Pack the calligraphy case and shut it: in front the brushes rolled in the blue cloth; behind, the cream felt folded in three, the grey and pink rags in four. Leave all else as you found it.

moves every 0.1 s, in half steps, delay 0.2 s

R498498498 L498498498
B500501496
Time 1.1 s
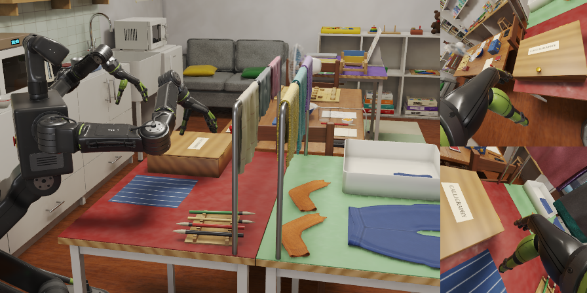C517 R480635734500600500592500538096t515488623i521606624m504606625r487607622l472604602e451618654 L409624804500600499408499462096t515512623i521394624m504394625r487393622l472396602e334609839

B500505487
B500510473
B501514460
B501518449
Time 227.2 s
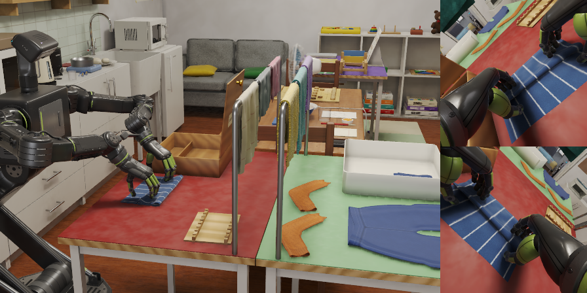C517 R435679691502600508600498502049t515515624i521578626m504579625r487579622l473581609e370618621 L443679727500600492410504544048t515484624i521422625m504421626r487421622l472419609e418633819

hold
hold
hold
hold
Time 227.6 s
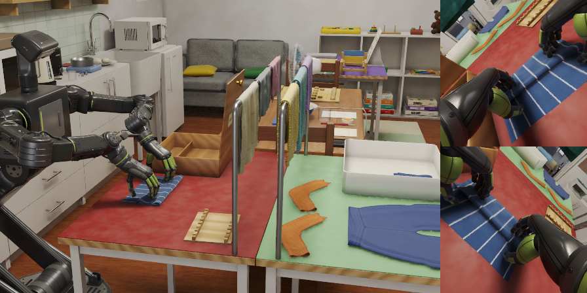C517 R435679691502600508600498502049t515515624i521578625m504579625r487579622l473581609e370618621 L443679727500600492410504544048t515484624i521422625m504421626r487421622l472419609e418633819

hold
hold
Lm500501499
hold
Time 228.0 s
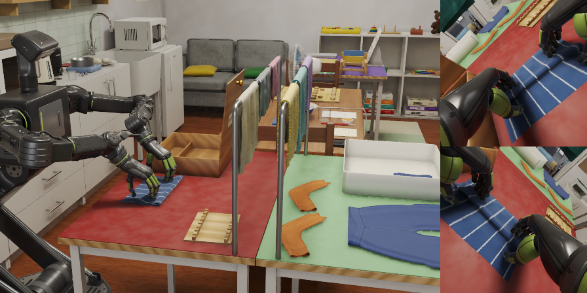C517 R435679691502600508600498502049t515515624i521578625m504579625r487579622l473581609e370618621 L443680727500600492410504544048t515484624i521422625m504421626r487421622l472419609e418633819

hold
R498494502499500492500 L496494501499500496500
R496488501497502481500t500501500i500499500m500499500l500499500 L496490501496500487500t500499500i500501500m500501500r500501500l500501500
R491486503498504477500t500504500i500498500r500495500l500494500 L494488501495498483500t500496500i500502500m500500501r500506500l500505500
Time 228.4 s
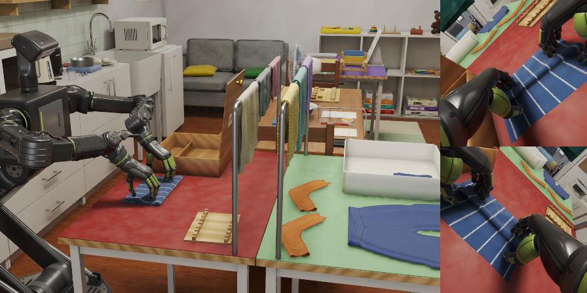C517 R435679691504600508600496502049t515515624i521578625m504579625r487579622l473581609e369618621 L443679727501600491410505544048t515484624i521422625m504422625r487421622l472419609e418633819

R491486503498504477500t500501500i500499500r500498500l500498500 L494490501494496485500t500499500i500501500r500502500l500501500
R492490501499504484500t500503500i500499500r500495500l500496500 L493492503496496489500t500497500i500501500m500501500r500505500l500505500
R492494501500504490500t500501500i500499500m500499500r500498500l500499500 L493496503495496491500t500499500i500501500r500502500l500501500e499498506
R488496502501506494500t500504500i500495500m500495500r500497500l500497500 L489498504495494493500t500496500i500505500m500505500l500503500
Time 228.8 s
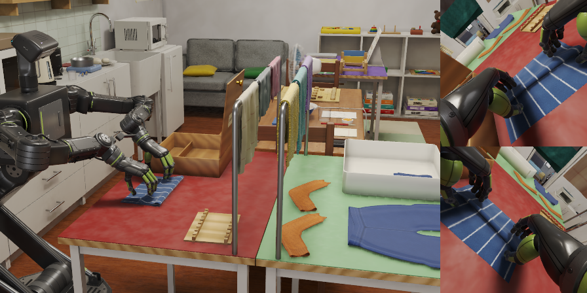C517 R434676691519598506598481500046t515517624i521577625m504578625r487576622l473578609e367621619 L442678727511599488411515542045t515482624i521423625m504422626r487424622l472422609e417635821

R481496503503506494500t500504500r500496500l500496500 L485496506495494493500t500496500r500503500l500504500
R477496504503506492500t500504500i500495500m500495500r500495500l500496500 L481498505493494491500t500496500i500505500m500505500r500503500
R477496504502506490500t500504500i500495500m500495500r500494500l500496500 L483498505493492491500t500496500i500505500m500505500r500505500l500504500
R481500503501506492500i500495500m500495500l500496500 L485500506495492495500t500496500m500505500
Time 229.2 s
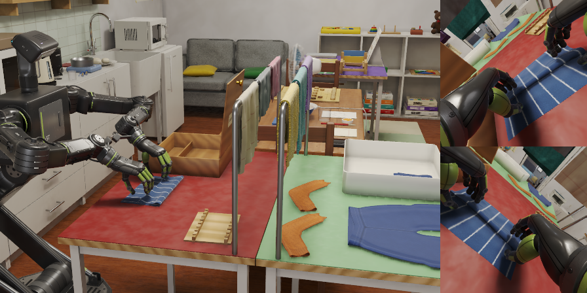C517 R431676691524597507597476496038t515521624i521573625m504574625r487571622l473574609e366623619 L440677728517597485410522538037t515479624i521428625m504426625r487428622l472427609e416636822

R486504502503506496500t500504500i500495500m500495500r500496500l500495500 L489504504496494499500t500499500i500501500m500501500r500503500l500503500
R489508502504506501500t500504500i500495500m500495500 L491508503497496504500t500494499i500503499m500501499
R491512503505506505500t500504500m500495500l500497500 L493510503499496508500t500501500i500501500m500501500
R494512501503504505500t500504500m500497500 L496508501498496510500t500497500i500502500m500502500
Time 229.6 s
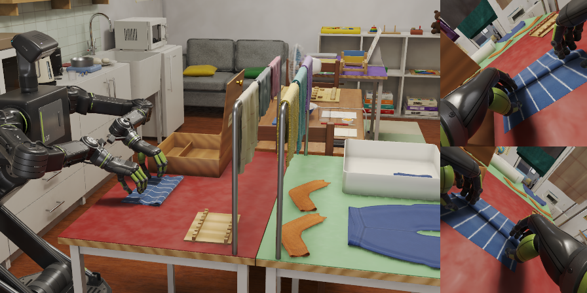C517 R428676692529596507596472491027t515525624i521566625m504568625r487566622l473568609e366625618 L438678729520596482409525532029t515475624i521431625m504431625r487432622l472430609e416638822

R496508499503504505500t500501500i500499500m500499500 L498506502499496508500t500501501i500499501m500500501
R498508500503502507500t500506499i500496500m500499500 L498506502501496506500t500499500i500501500m499500500
R498506500501502506500t499500500i500499500m499500500 L500506500501498504500m500501500
R500504500t500501500i500501500m499500500 L500504500501498504500t500496499i500502499
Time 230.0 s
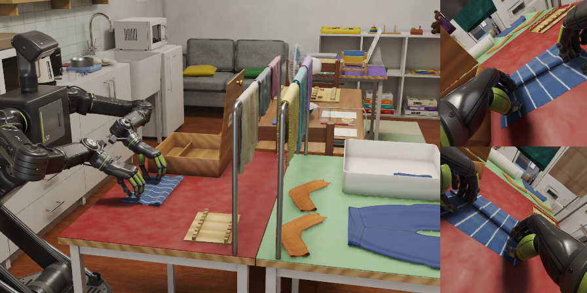C517 R427679692525596509596476487021t515528624i521564625m504564625r487565622l473566609e366626619 L437680729515597482407520529026t515473624i521433626m504432625r487433622l472431609e415639821

R500504502t500497501i500504500m500502500r500502500l500502500 L498502500t500493498i500503499m500502499
R500502502502500502500 L500500500500500502500t500495499
R500500500501500504500t500497500i500503500m501503500r500502500l500503500 L502500500500500502500t500501500i500499500m500499500r500499500l501499500
R504500499501500506500t500495500i500503500m500503500r500502500l499503500 L502498500502500502500t500507502i500496501m500498501r500498500l501498500
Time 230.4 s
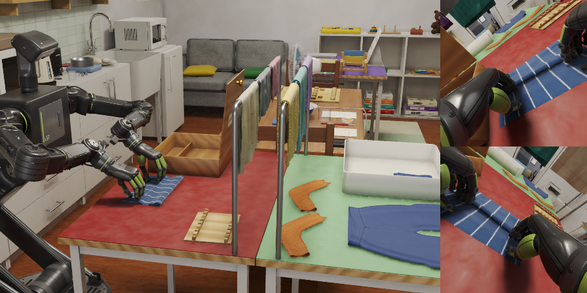C517 R427680692523597509597478486020t515530624i521564625m504565625r487566622l473567609e366627619 L437681729513598483406517528019t515468623i521435625m504433625r487433622l472431609e416639821

R504500501i500502500m500502500l499502500 L502498500502500502500t500508502i500495501m500497501r500497500l500497500
R504500501501500504500t500493500i500503500m500503500r500503500l500503500 L502498500500500502500t500507501i500496501m500497500r500497500l500497500
R504500501501500504500t500493501 L502498500500500502500t500506500i500498500m500499500r500499500l500499500
R504500499501500504500t500491501i500504500m500504500r500504500l500504500 L502500498502500502500t499508500i500497500m500498500r500498500l500498500
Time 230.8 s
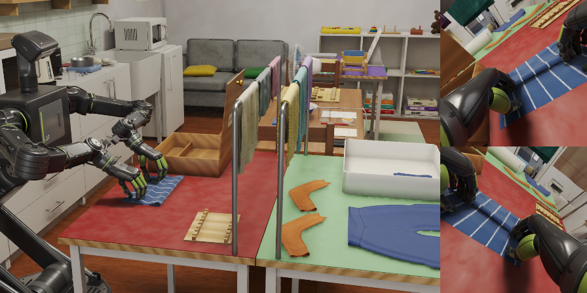C517 R428680692519598510597483486026t515527624i521568625m504568625r487568622l472571609e367626619 L438681729511598484405515528027t515473624i521431625m504431625r487430622l472428609e416639821

R504500499t500491501 L500500498502500502500t499507500i500498500
R502500500500500502500t500490500i500504500m500504500r500504500l500504500 L500500500500500502500t499508500i500497500m500497500r500497500l500497500
R502500500500500502500t499491500l500502500 L502500500500500502500t500508501m500497500l500497500
R502502500502500502500t499490500i500504500m500504500r500504500l500503500 L502500500t500508501i500497500m500497500r500497500l500497500
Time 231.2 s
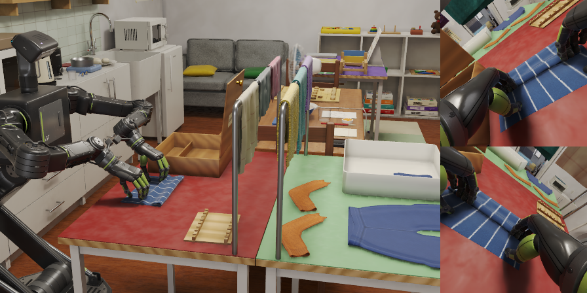C517 R429680692517598511598485485035t516521624i521572625m504572625r487572622l473574609e367625619 L438681729509598484405513529034t515478624i521429625m504429625r487428622l472427609e416638820

R504502501502500502500t499491500m500504500l500503500 L502500500500500502500t500508501i500497500m500497500r500497500l500497500
R502502498500500502500t500491500i500504500m500506500r500504500l500504500
R502502500500500502500t500491500i500503500m500505500l500504500 L502502500t500507500i500498500m500497500r500497499l500497500
R502502500500500502500t500492500i500504500m500504500r500504500l500504500 L500502500502500502500i500498500
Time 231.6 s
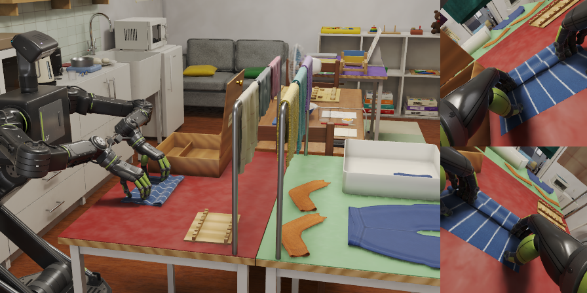C517 R430680692515598512598487485046t515515624i521576625m504576625r487576622l473578609e368624620 L439681728507598484405512528043t515483625i521425625m504425625r487425622l472423609e416638820

R502500500500500502500t500492500i500504500m500503500r500504500l500504500 L500502498t499506499i500497500m500497500r500497500l500497500
R502500498500500502500t500493500 Lm500497500
R504500499t500493500i500504500m500503500r500504500l500503500 L502500500t499506500i500497500m500496500r500497500l500497500
R504500499500500500500t499494500m500503500l500503500 L502500500500500500500
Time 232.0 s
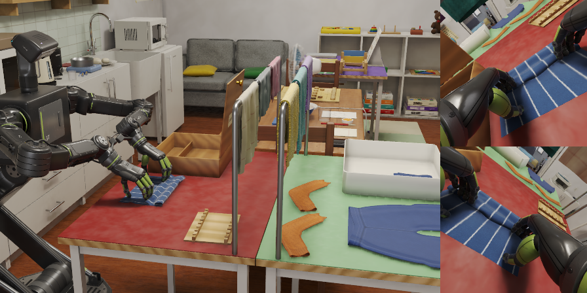C517 R431680691513598512598489485058t515508624i521581625m504581625r487581622l473583609e368624620 L440681728506599485405510529050t515487624i521422625m504423625r487422622l472420609e416638820

R502500500502500502500t499494500i500504500m500504500r500504500l500503500 L502500500500500502500t500505500i500497500m500497500r500497500l500497500
R502502500l500502500 L502500500t500503500
R502500500t499495500i500504500m500504500r500504500l500503499 L502500500t500504500i500497500m500497500r500498500l500498500
R502500498t499497500 L500500500500500500500t500503500
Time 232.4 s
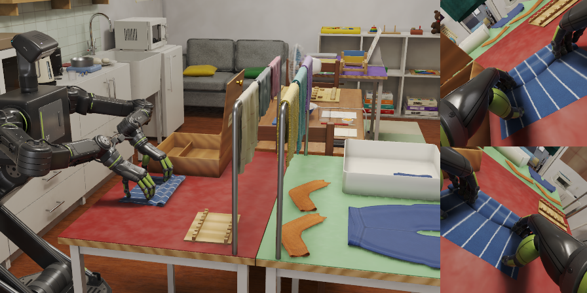C517 R432680691511599512598491485066t515503624i521585625m504585625r487585622l473588609e369624620 L440681728505599485405509529057t515491624i521419625m504419625r487418622l472416609e417638820

R504500499500500500500t499496500i500504500m500505501r500504500 L500500500t500503500i500498500m500497500r500498500l500498500
R504500499t499498500l500501500 L502500500
R504500501t499497499i500504500m500505500r500504499l500502500e504494503 L502500498500500500500t500504500i500498500m500498500r500497500l500497500
R502500500500500500500t499499500 L502500498i500498500
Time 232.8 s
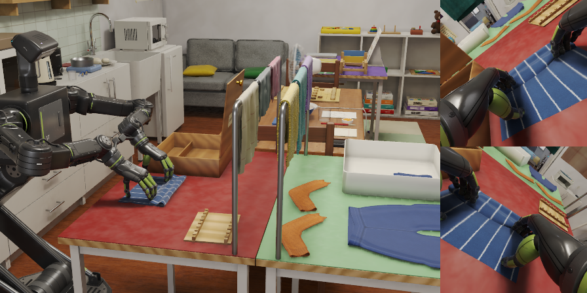C517 R433680691511599513599491485075t515499624i521589625m504589626r487589622l473590608e369624620 L441681728505599485405509529061t515492624i521417625m504416625r487416622l472414609e417638819

R504500499m500502500r500502500l500503499 L502500500500500500500
Rt500501500 Lt500501500
R500498500500500500500t500504501i500499500m500499500r500495500l500497501 L500500500t500500501
Rt500509501i500497500m500498500 L500500500500500500500t499499501
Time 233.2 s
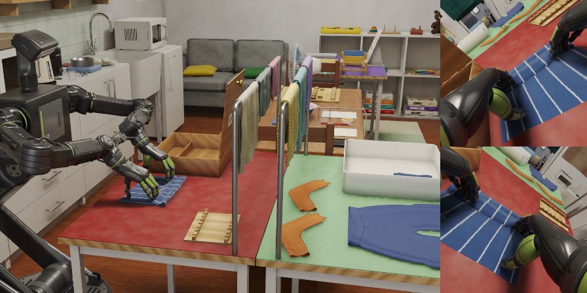C517 R434680691510599513599492485081t515497624i521592626m504593625r487593622l473593608e369623621 L442681728504599485405508529065t515495624i521415625m504415625r487414622l472411609e417637819

Rt500511501i500496500
Rt500510501m500498500r500498500 Lt500499500i500501500r501506500l500505500
Rt500508500i500496500m500497499r500497500l500498500 Lt500494500i500503500m500502500l500507500
Rt500504500m500497500r500497500l500497500 Lt501491500i500505500
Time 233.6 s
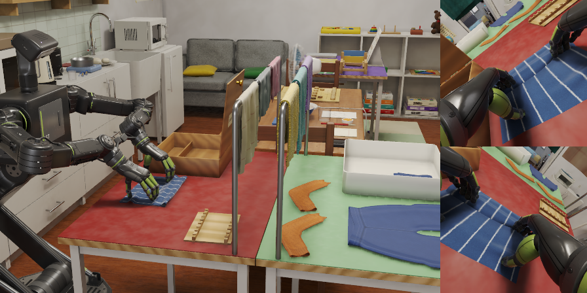C517 R434680691510599513599492485069t515506625i521588625m504591626r487587621l473590609e369622621 L442681727504599485405508529065t515495625i521415625m504415625r487415622l472413610e417637819

Rt500494499i500505500m500502500r500506500l500505498 Lr500502500
Rt500491499i500506500 Lt500492500i500504500m500503500r500502500l500502500
Rt500490499 Lt500496500m500504500r500504500l500503500
Rt500493499 Li500502500m500504500r500505500l500504500
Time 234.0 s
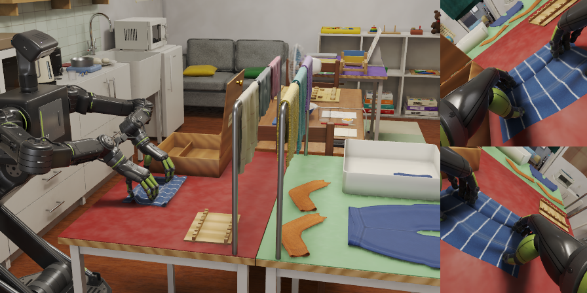C517 R434680691510599513599492485072t515504624i521591626m504591625r487591622l473592608e369623621 L442681727504599485405508529054t516488625i521420625m504417625r488420622l472419609e417637819

Rm500501500r500501500 Lt500498499i500502500m500504500r500505500l500505500
Rt500498500i500501500m500502500r500502500l499501500 L500500502t500499499i500501500m500501500r500502500l500502500
R500500502498500500500t500501501 L504500501i500499500r500498500l500496500
R502500500i500502500m500502500r500502500l500501500 L506500501500500500500t499509500i500490500m500490500r500486500l501487500
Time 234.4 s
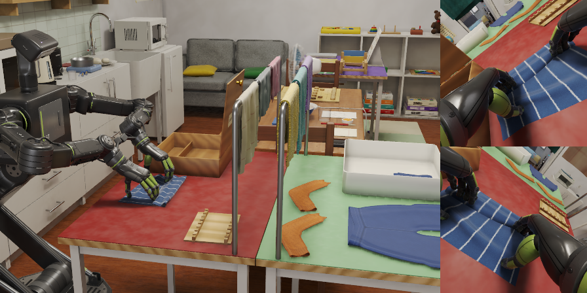C517 R434680691510599513599492485079t515498624i521592626m504592625r487593621l473594607e369623621 L442681727504599485405508529049t516485624i521422625m504422625r488426622l472424609e417637819

R502500500i500502500m500502500l500501499 L504500499t499506500i500494500m500493500r500490500l501490500
R502500500t500501500i500503500m500503500r500502500l500502499 L504500499t499512500i500489500m500489500r500487500l501490498
R502500500500500500500r500502500l500502499 L502500498500500500500t499508500i500499500m500498500r500498500l500496499
R502500500t500501500i500502500m500502500r500502500l499504498 L502500500t499513500i500493500m500492500r500493500l499493497
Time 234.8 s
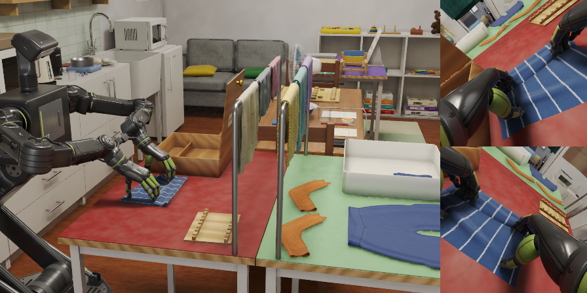C517 R435680691510599512599492485083t515497624i521594626m504594625r487595621l473594607e370622621 L443682727503599485405508529060t515490624i521415626m504414625r488415622l473412610e417637819

R502500500t500501501 L502500500t499508500i500499500m500498500r500499500l500499500
R502500500t500500501i500502500m500503500r500502500l499504498 L502502500500500500500t500511499i500493500m501491500r500493500l500496498
R502500498500500500500t500500501 L502502498t500509499m501492500l500497499
Lm500492500
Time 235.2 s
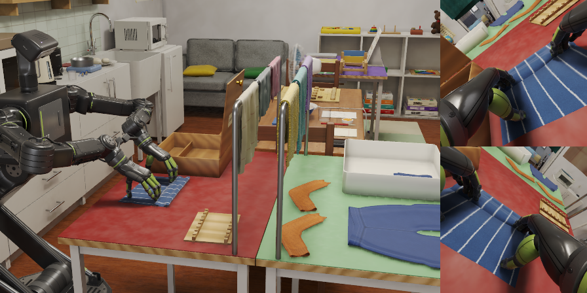C517 R435680691510599512599492485086t515496624i521597626m504596625r487597622l473595607e370622621 L444681727503599485404507529076t515500624i521409626m504409625r488409622l472407608e417637818

L500500500500500502500t500502500m500495500
Rm500499500r500496500l500499500 Lt500493501i500501500m500501500r500505500l500504502
Rt500505501i499497501m500498500r500495500 Lt500488502i500503500m500505500
Rt500508501i499495501m500497500 Lt500488501i500504500
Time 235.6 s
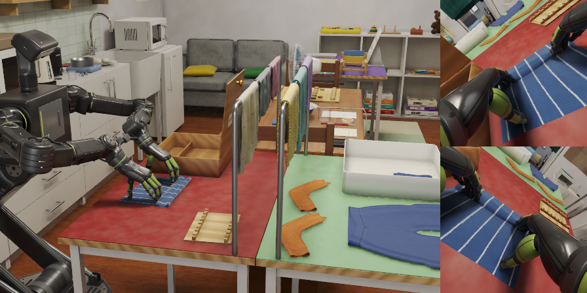C517 R436680691509599512599493485088t515495625i521598626m504598625r487598622l473595607e370622621 L444682727503599485404507528089t515507624i521405626m504402625r488404622l472404607e417637818

Lt500490501r500502500
R500500500t500507501r500499500l499503499 Lm500502500r500502500l500502501
Rt500496499i500504499m500503500r500505500l499505498 Lt500504499i500496499m500498500r500495500l500496498
Rm500503500l499506498 Lt500506499i500496500
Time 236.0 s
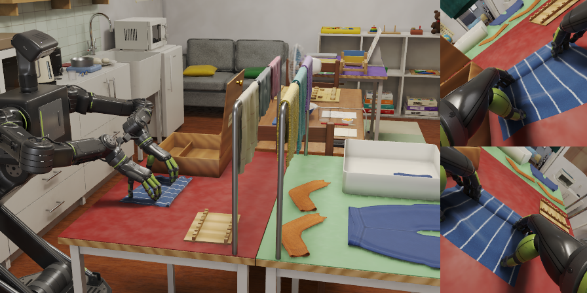C517 R436680691509599512599493485080t515500626i521593627m504595625r487593622l473591608e370622621 L444681727502599485404506529074t515497625i521409626m504407625r488410622l472408608e417637818

Rt499494498l499506497 Lt500507499
Rt499495499 Lt499505499
Rt499497499 L496500499
Rl500499501
